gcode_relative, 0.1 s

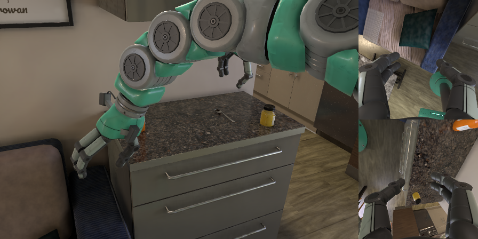R 598 -351 298, 29 -14 -95, 93 -17 31, 53, tips 0 -36 145, 12 34 146, -12 34 146. L 582 180 238, 38 23 -89, -10 -95 -29, 75, tips 0 47 146, 12 -46 147, -12 -46 147. Camera 143 466 589, 57 -69 -44, -76 -64 2

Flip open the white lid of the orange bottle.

T1 G91 G1 X15.7 Y2.8 Z-2.0 A1.3 B-2.1 C-4.4 S57.2
T2 G91 G1 X14.8 Y-20.1 Z-6.8 A0.6 B-1.6 C-0.6 S76.0
